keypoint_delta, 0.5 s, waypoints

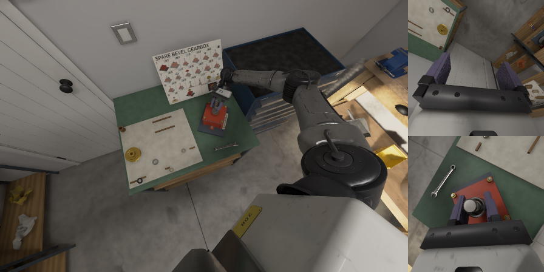R 67 650 442, -37 67 -64, -87 0 50, 34. L -510 194 -105, 0 100 0, -71 0 -71, 94. Base. Head -45 68. Camera 1626, 0 93 37, 100 0 0

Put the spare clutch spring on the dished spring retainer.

R497500496492502507509502497 L500500500 B500500500
